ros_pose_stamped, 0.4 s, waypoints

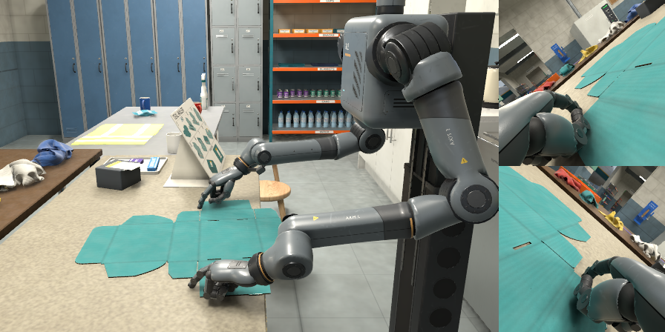R 474 -255 779, 15 4 -99, 97 17 16, 0, tips 35 78 95, 29 110 120, 6 40 64, -13 37 59. L 461 264 767, 36 -12 -93, -88 28 -38, 0, tips 35 -77 94, 30 -110 120, 6 -40 64, -13 -38 59. Base. Camera 407 1119 1325, -2 -96 -29, -100 2 0
right_pose: {position: {x: 0.4739, y: -0.2548, z: 0.7790}, orientation: {x: 0.643, y: 0.762, z: 0.064, w: 0.047}}
right_gripper: {position: 0.0000}
right_thumb: {thumb_x: 0.0353, thumb_y: 0.0775, thumb_z: 0.0947}
right_index: {index_x: 0.0295, index_y: 0.1095, index_z: 0.1204}
right_middle: {middle_x: 0.0056, middle_y: 0.0403, middle_z: 0.0645}
right_ring: {ring_x: -0.0130, ring_y: 0.0374, ring_z: 0.0594}
left_pose: {position: {x: 0.4611, y: 0.2643, z: 0.7674}, orientation: {x: -0.579, y: 0.792, z: -0.157, w: 0.112}}
left_gripper: {position: 0.0000}
left_thumb: {thumb_x: 0.0353, thumb_y: -0.0771, thumb_z: 0.0942}
left_index: {index_x: 0.0295, index_y: -0.1098, index_z: 0.1204}
left_middle: {middle_x: 0.0056, middle_y: -0.0404, middle_z: 0.0644}
left_ring: {ring_x: -0.0130, ring_y: -0.0378, ring_z: 0.0592}
base: {forward: 0.0000, left: 0.0000, turn_left: 0.000}

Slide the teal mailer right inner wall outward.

right_pose: {position: {x: 0.4735, y: -0.2555, z: 0.7767}, orientation: {x: 0.643, y: 0.763, z: 0.059, w: 0.045}}
right_thumb: {thumb_x: 0.0360, thumb_y: 0.0772, thumb_z: 0.0950}
right_index: {index_x: 0.0287, index_y: 0.1045, index_z: 0.1220}
right_middle: {middle_x: 0.0056, middle_y: 0.0403, middle_z: 0.0642}
right_ring: {ring_x: -0.0128, ring_y: 0.0371, ring_z: 0.0594}
left_pose: {position: {x: 0.4600, y: 0.2637, z: 0.7642}, orientation: {x: -0.578, y: 0.793, z: -0.155, w: 0.111}}
left_thumb: {thumb_x: 0.0363, thumb_y: -0.0731, thumb_z: 0.0992}
left_index: {index_x: 0.0296, index_y: -0.1093, index_z: 0.1202}
left_middle: {middle_x: 0.0056, middle_y: -0.0404, middle_z: 0.0642}
left_ring: {ring_x: -0.0128, ring_y: -0.0375, ring_z: 0.0597}
base: {forward: -0.0060, left: 0.0000, turn_left: -0.004}
